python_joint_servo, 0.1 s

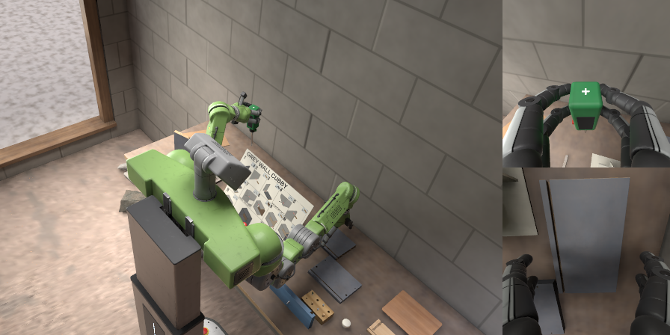R joints -9 40 33 27 44 -125 56, 662 -103 851, 0 1 -100, 100 -5 0, 126, tips 19 -85 140, 18 85 140, -18 85 140, -18 -85 140. L joints 30 -2 83 70 52 -107 114, 605 412 1213, 89 15 -43, 17 -99 0, 35, tips 19 24 146, 18 -27 145, -18 -26 145, -18 25 146. Torso joints 642. Base. Camera -515 -714 2340, 53 52 -67, 75 -65 8
right.servo_j([-0.159, 0.703, 0.569, 0.480, 0.767, -2.176, 0.973])
right.gripper.move(0.126)
right.move_thumb(0.019, -0.085, 0.140)
right.move_index(0.018, 0.085, 0.140)
right.move_middle(-0.018, 0.085, 0.140)
right.move_ring(-0.018, -0.085, 0.140)
left.servo_j([0.530, -0.029, 1.449, 1.222, 0.916, -1.862, 1.997])
left.gripper.move(0.035)
left.move_thumb(0.019, 0.024, 0.146)
left.move_index(0.018, -0.027, 0.145)
left.move_middle(-0.018, -0.026, 0.145)
left.move_ring(-0.018, 0.025, 0.146)
torso.move(0.642)
base.move(0.000, 0.000, 0.000)

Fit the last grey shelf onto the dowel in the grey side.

right.servo_j([-0.164, 0.704, 0.498, 0.496, 0.703, -2.083, 0.921])
right.move_middle(-0.018, 0.084, 0.140)
left.servo_j([0.530, -0.029, 1.451, 1.222, 0.916, -1.863, 1.998])
left.gripper.move(0.020)
left.move_thumb(0.020, -0.013, 0.127)
left.move_index(0.016, 0.023, 0.116)
left.move_middle(-0.020, 0.025, 0.111)
left.move_ring(-0.020, -0.024, 0.117)
